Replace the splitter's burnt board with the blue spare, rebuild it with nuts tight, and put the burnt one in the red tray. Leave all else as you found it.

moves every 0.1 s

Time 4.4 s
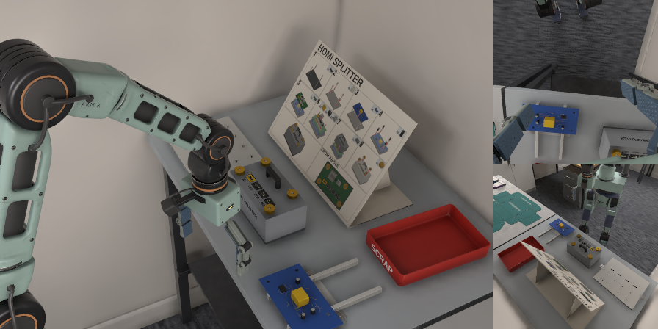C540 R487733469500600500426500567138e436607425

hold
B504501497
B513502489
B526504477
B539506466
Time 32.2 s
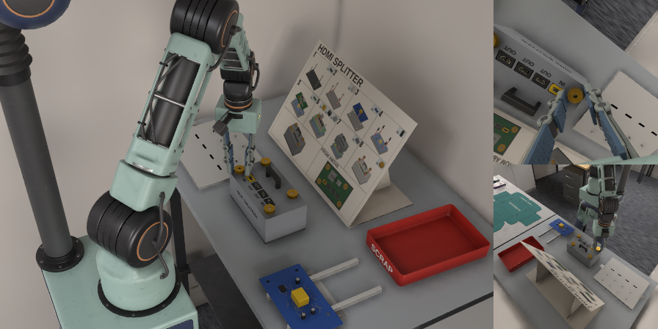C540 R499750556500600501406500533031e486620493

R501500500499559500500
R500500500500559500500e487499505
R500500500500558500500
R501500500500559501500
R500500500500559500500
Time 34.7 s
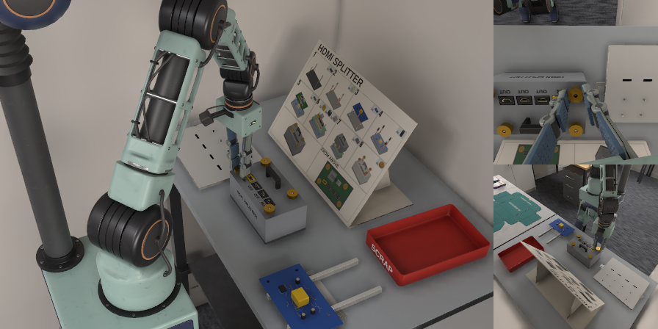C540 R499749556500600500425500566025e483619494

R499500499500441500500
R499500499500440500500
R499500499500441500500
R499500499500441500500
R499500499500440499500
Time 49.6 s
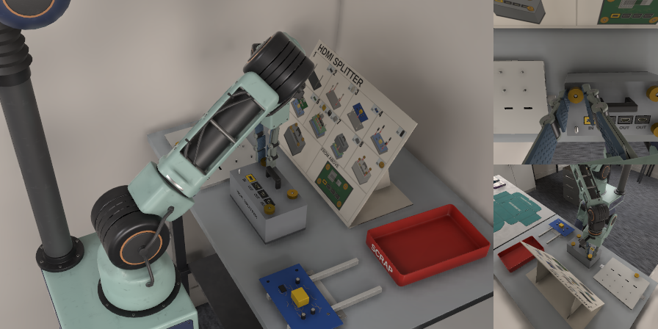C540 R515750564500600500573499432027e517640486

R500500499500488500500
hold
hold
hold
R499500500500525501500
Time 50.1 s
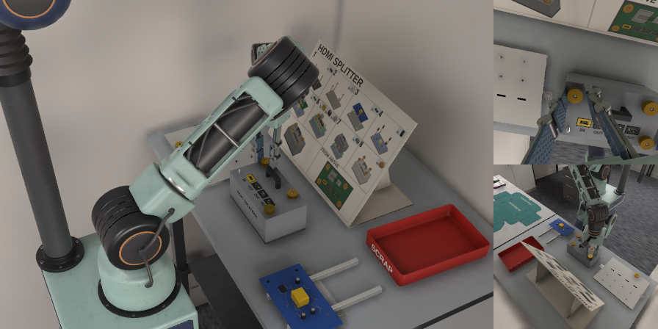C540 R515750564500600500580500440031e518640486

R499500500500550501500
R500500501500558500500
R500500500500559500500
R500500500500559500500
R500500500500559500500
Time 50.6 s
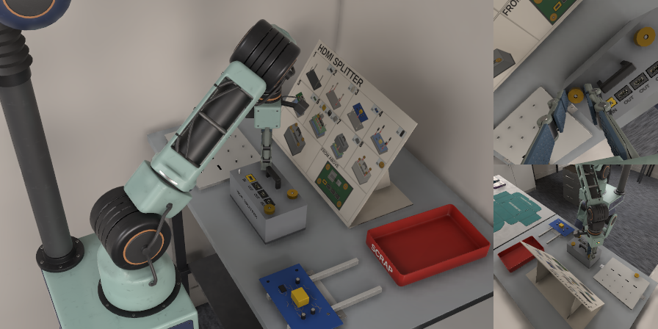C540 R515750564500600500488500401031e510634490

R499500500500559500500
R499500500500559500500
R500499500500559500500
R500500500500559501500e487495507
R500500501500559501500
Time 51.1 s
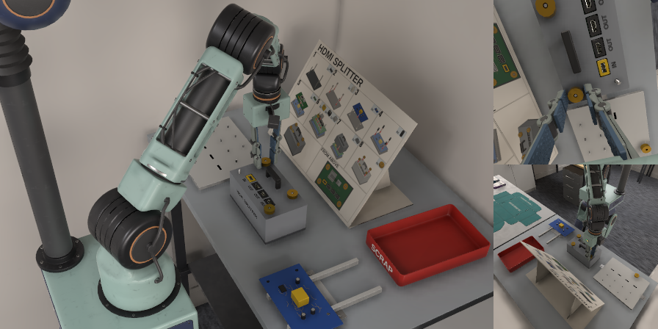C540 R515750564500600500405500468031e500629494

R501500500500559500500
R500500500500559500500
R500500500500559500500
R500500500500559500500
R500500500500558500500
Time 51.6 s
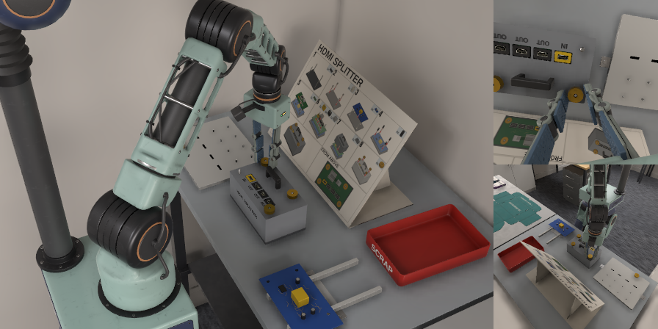C540 R515750564500600500430500572031e491627498

R500500500500558501500
R501500500500558501500
R501500500500559500500
R500500500500559500500
R499500499500560500500
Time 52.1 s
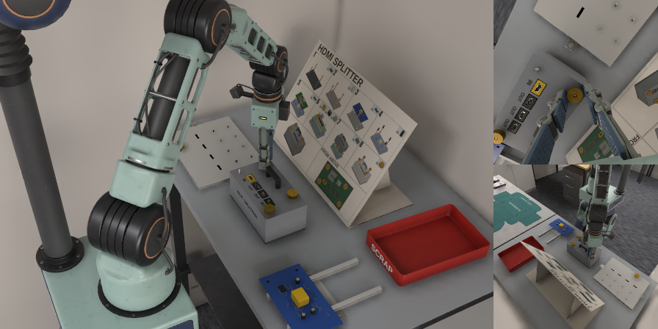C540 R515750564500600500534500594031e482626503

R500500499500559500500
R500500499500559500500
R500501500500555500488
R500501500500534500500
R500500500500511500500
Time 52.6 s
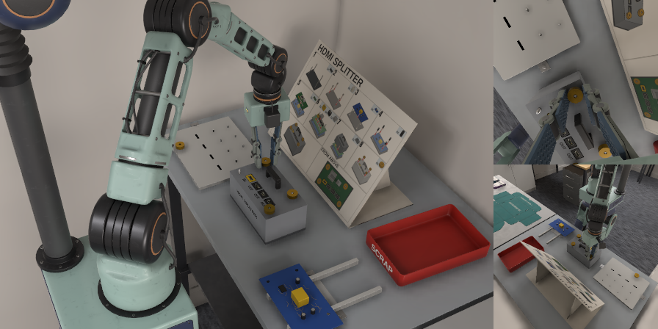C540 R515750564500600500597500526024e474627507

hold
R501499500500496500500
R501499500500475500500
R501499500500452500500
R501499500500443500500e519497490
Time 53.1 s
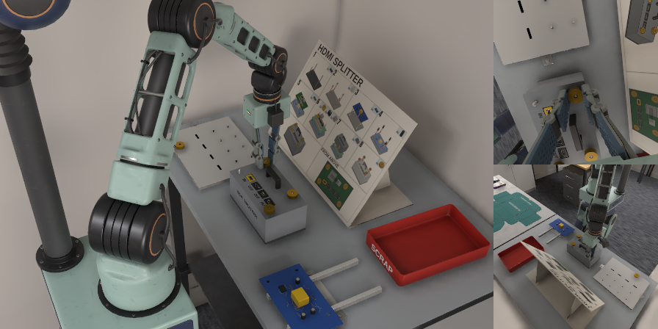C540 R515750564500600500582500558024e477627506

R501499500500441499500
R501499500500441500500
R501499500500441500500
R500499500500440500500
R500499500500441500500
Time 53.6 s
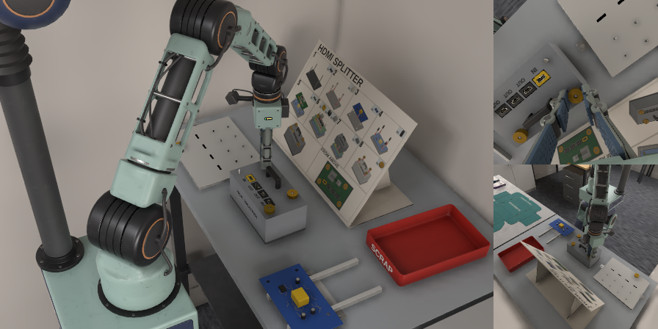C540 R515750564500600500483500599023e486626501

R500499500500442500500
R500499500500442500500
R500499500500441500500
R500499500500440500500
R500499500500440500500
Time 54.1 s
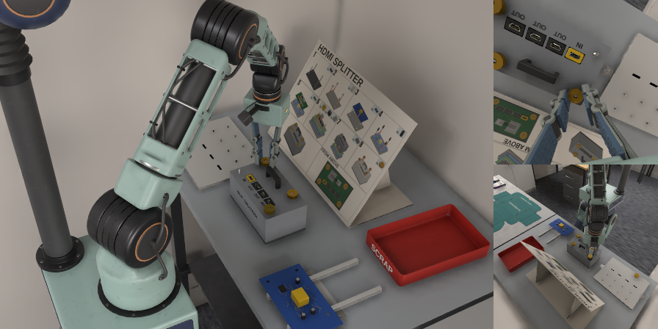C540 R515750564500600500408500538023e495628497

R500499500500441500500
R500499500500441500500
R499499500500441500500e519507490
R499499500500441500500
R500499500501441500500
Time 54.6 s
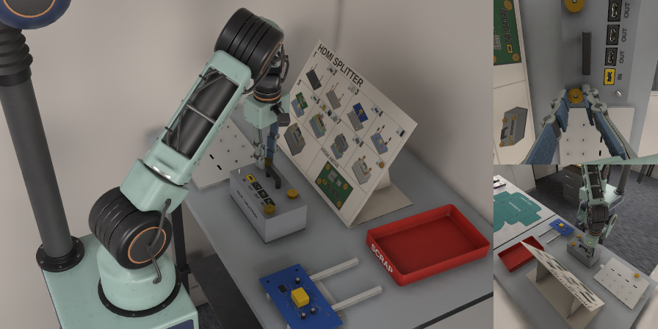C540 R515750564500600499433500426023e505631492

R500499500501441500500
R500499500500441500500
R500499499500441500500
R500498499501442500500
R500498499500441500500
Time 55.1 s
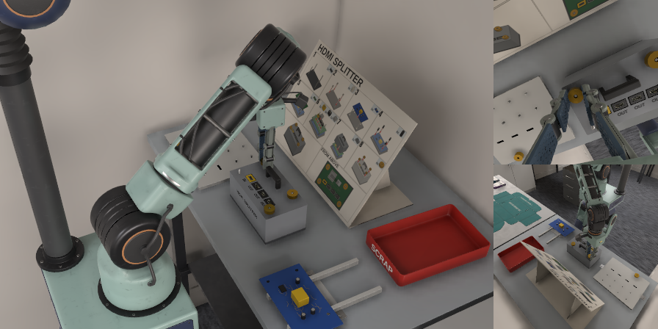C540 R515750564500600500539500408023e514637488

R500498499500445500510
R500498499500466500507
R501498499500488500500
hold
hold
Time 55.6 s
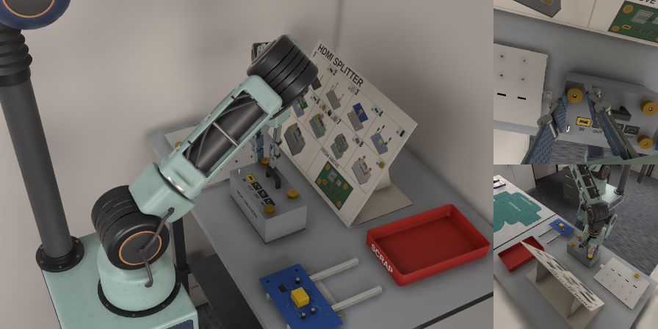C540 R515750564500600500580500440031e518640486

R499501500
hold
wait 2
R500500500500525500500e496496501
R500500500500550500500
R500500500500559500500
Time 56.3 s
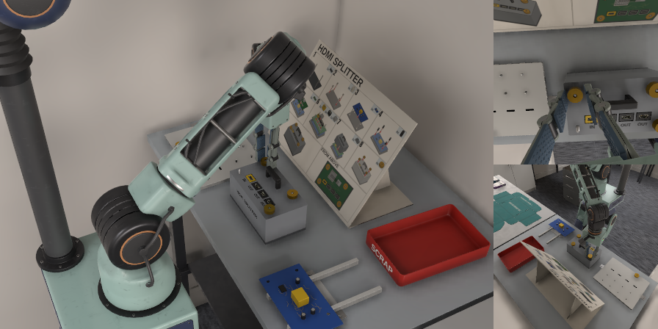C540 R515750564500600500553500415031e516638487

R499500500500560500500
R500500500500559500500
R500500501500558500500
R500499501500559500500
R500499500500559500500
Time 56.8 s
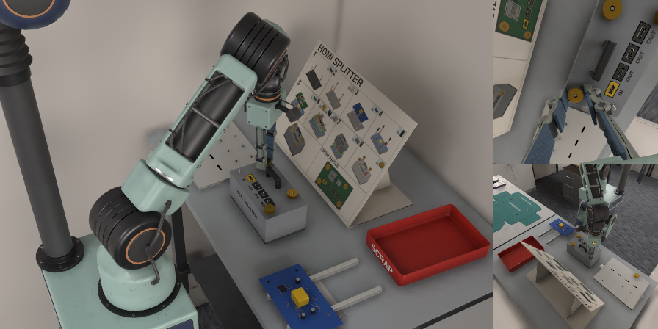C540 R515750564500600500446500416031e506632491

R500500500500558500500
R500501500500559501500
R500500500500559500500
R500500500500559500500
R500500501500558500500e486496506
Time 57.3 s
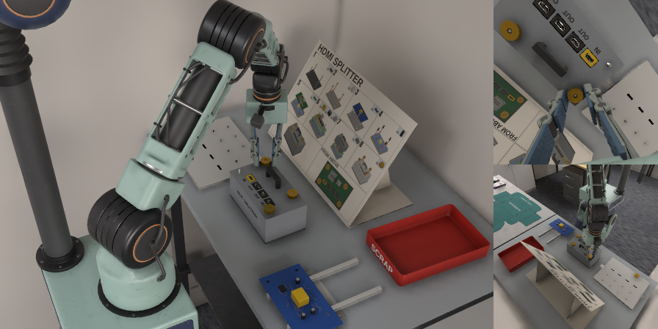C540 R515750564500600500401500513031e496628496

R501500500500558500500
R501500500500559500500
R500500500500559500500
R500500500500559500500
R500500500500560500500
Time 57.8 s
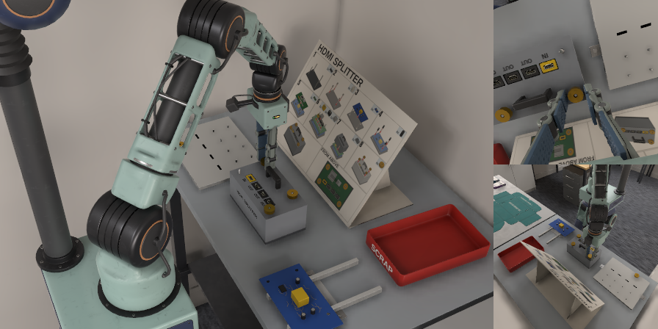C540 R515750564500600500468500595031e488626500

R500500500500559500500
R500500500500558500500
R500500499500559500500
R500500499500559500500
R500500499500559500500
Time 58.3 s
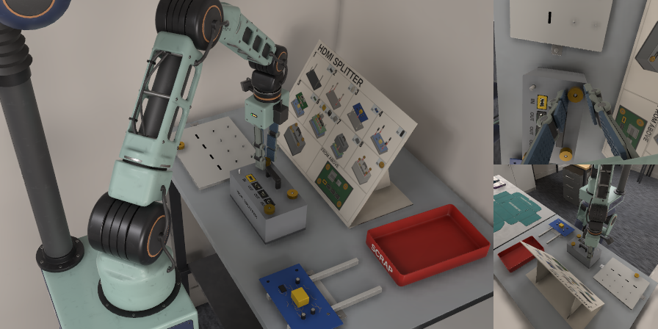C540 R515750564500600500572500569031e479626505

R500500500500554500488
R500500500500534500500
R500500500500512500500
hold
R500500500500495500500
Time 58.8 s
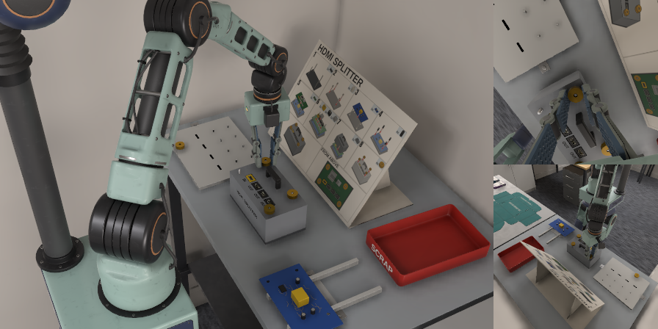C540 R515750564500600500597500524025e474627507

R500500501500475500500
R500500501500453500500
R500500501501443500500
R500500501501442500500
R500500501500440500500
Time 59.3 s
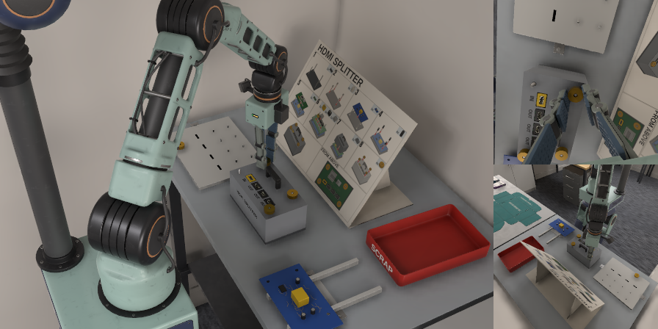C540 R515750564500600500558500581025e481626504

R500500501500441500500
R499500501500441500500e520500489
R499500500500440500500
R499500500500441501500
R499500500500441501500
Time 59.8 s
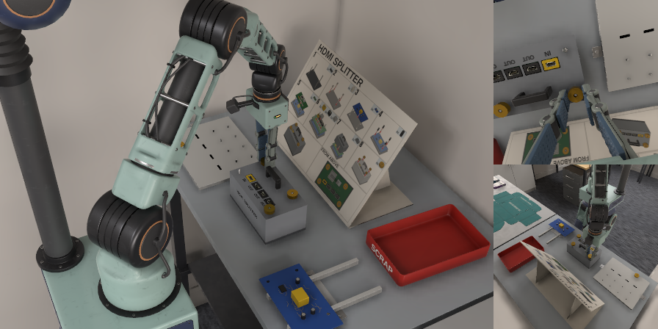C540 R515750564501600500441500581025e490627499

R499500500500442500500
R499500500500442500500
R499500499500441500500
R499500499500441500500
R499500499500441500500
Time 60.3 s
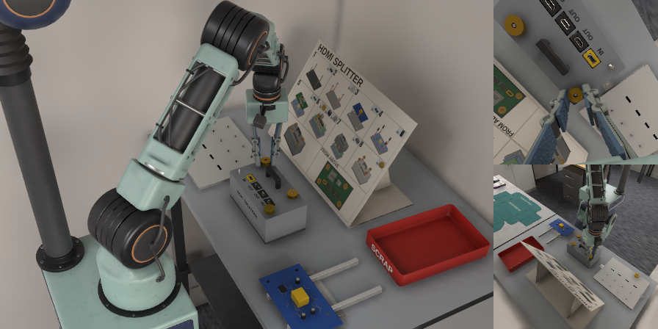C540 R515750564500600500401500483025e499629494

R500500499500441500500
R500500499500441500500
R500500499500440499500
R500499499500441499500
R500499499500441500500
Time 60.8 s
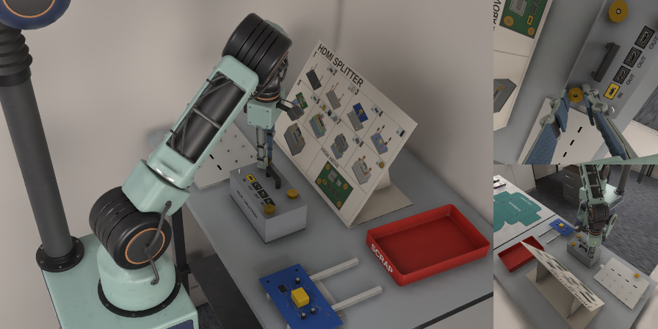C540 R515750564501600500473500404025e508633490

R501499499500441500500
R501499499500442500500
R501499500500441500500e519515492
R501499500500445500510
R501499500500466500506
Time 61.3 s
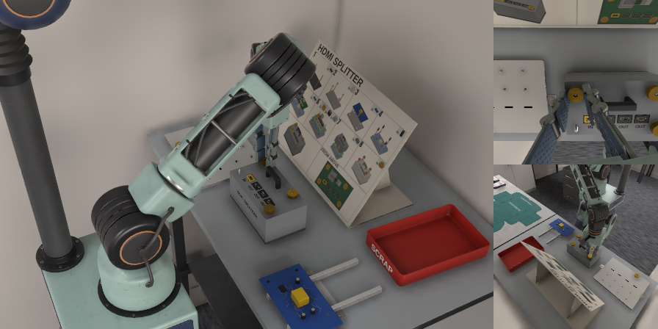C540 R515750564500600500573500432025e518640486

R501499500500488500500
hold
hold
hold
R499501500500525500500
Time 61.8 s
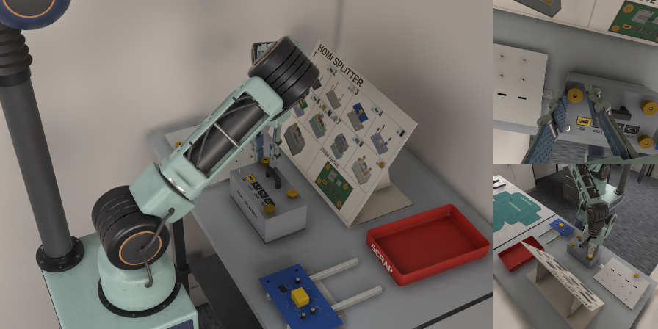C540 R515750564500600500577500436031e519640486

R499501500500550500500
R499499500500559500500
R500499500500559500500
R500500500500559500500
R500500500500560500500
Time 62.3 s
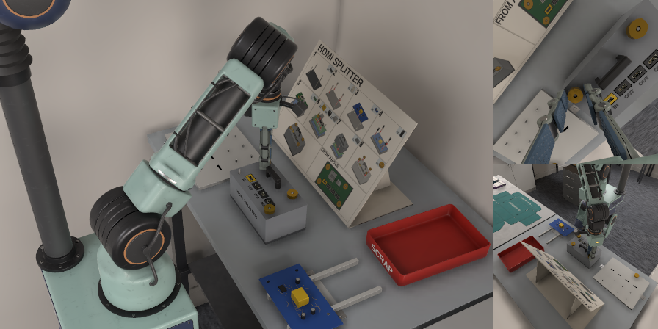C540 R515750564500600500478500403031e510634490

R500500500500559500500
R500500501500559501500e486493507
R500500501500559501500
R500500500500559500500
R499500500500559500500
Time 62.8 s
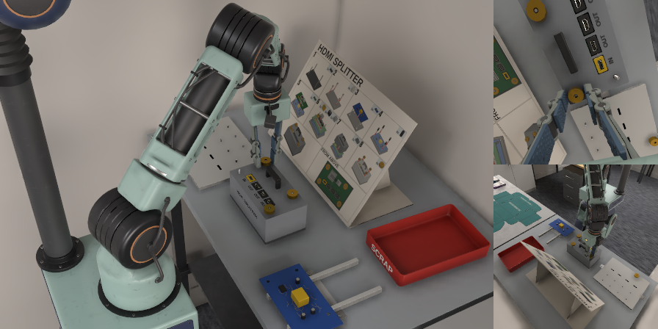C540 R515750564500600500405500468031e501629494

R499500500500559500500
R501500500500559500500
R500500500500558500500
R500500500500559500500
R500500500500559500500
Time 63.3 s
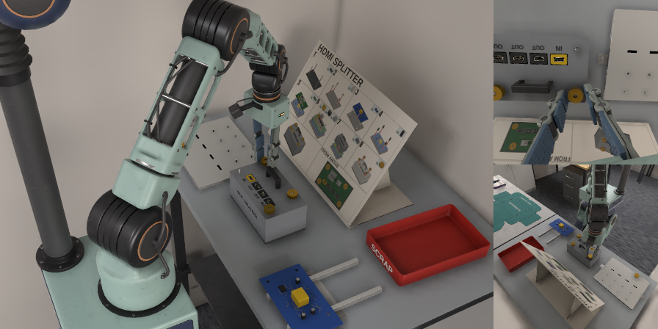C540 R515750564500600500430500572031e491626498

R501500500500558501500
R501500500500558501500e488500507
R500500500500559500500
R500500500500559500500
R500500500500559500500
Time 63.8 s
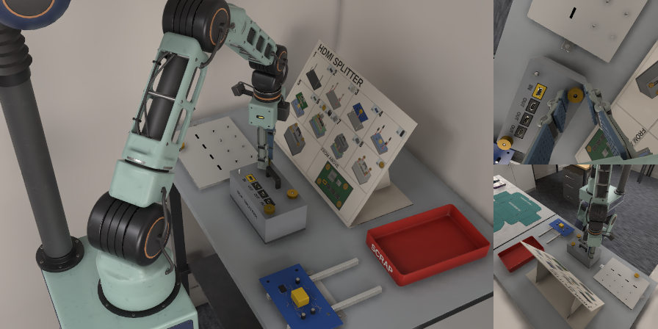C540 R515750564500600500534500594031e482626503

R500500499500559500500
R500500499500559500500
R500500500500555500488
R500501500500534500500
R500501500500512500500
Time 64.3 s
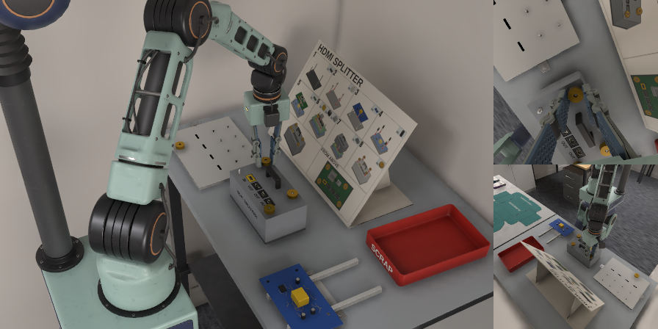C540 R515750564500600500597500524025e474627507

hold
R501500500500495500500
R501500500500474500500
R501500500500453500500
R500500500500443500500
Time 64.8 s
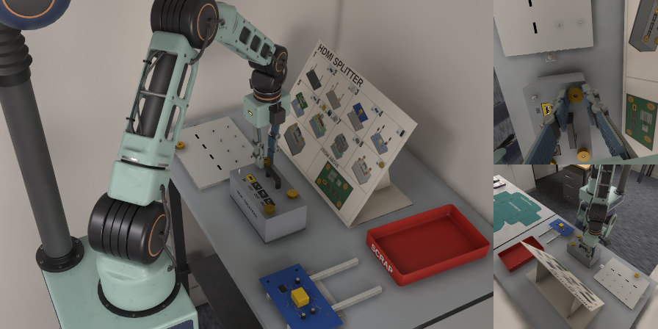C540 R515750564500600500575500567025e477626505

R500500501500442500500
R500500501500441500500
R500500501500441500500
R500500500500442500500e519500490
R500500500500441500500
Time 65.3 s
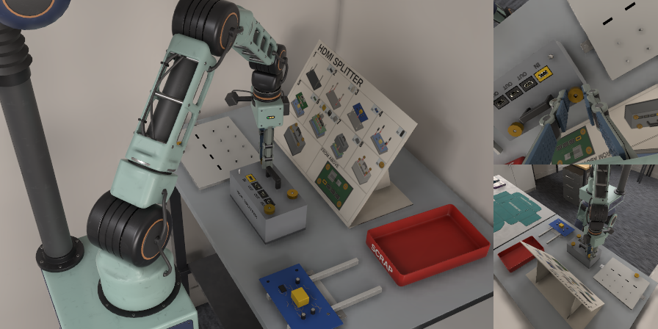C540 R515750564500600500483500599025e487626501

R500500500500441500500
R499500500500441500500
R499500500500441500500
R499500500500441500500
R500500500500440500500
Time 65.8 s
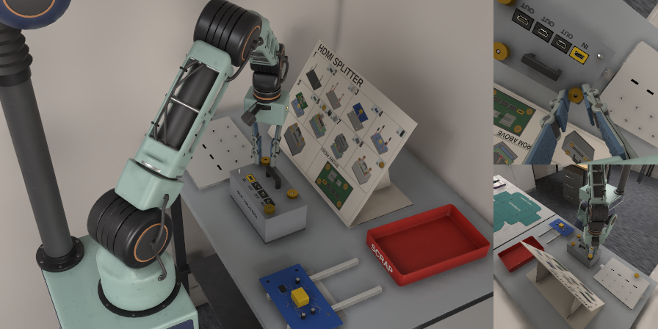C540 R515750564500600500401500516025e496627496

R500500500500441500500
R500500500500442500500
R500500499500442500500
R500500499500441500500
R500500499500441499500
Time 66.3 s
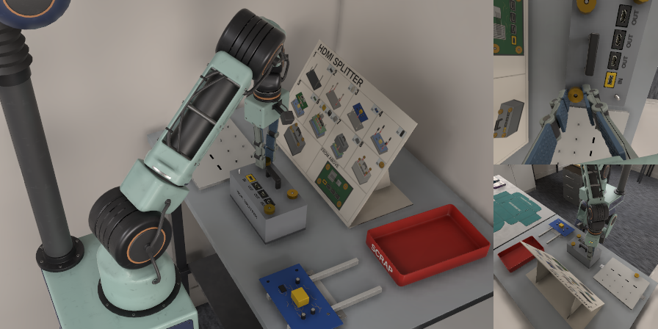C540 R515750564500600500443500418025e505631492

R500500499500441499500
R500500499500442500500e520512490
R500500499500442500500
R501500499500441500500
R501500499500441500500
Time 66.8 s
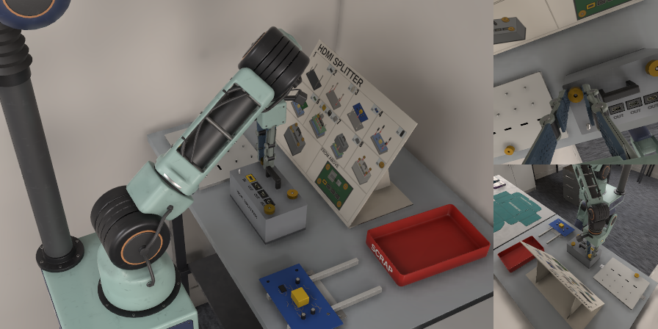C540 R515750564500600500549500413025e514637487

R501499500500446500510
R501499500500466500506
R501499500500488500500
R499500500
hold
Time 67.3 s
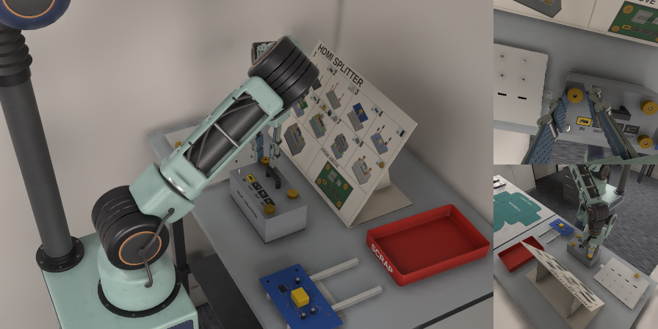C540 R515749564500600500580500440031e518640485

hold
hold
R500500500500525500500
R500501500500550500500
R499500500500559500500
R499500500500559501500
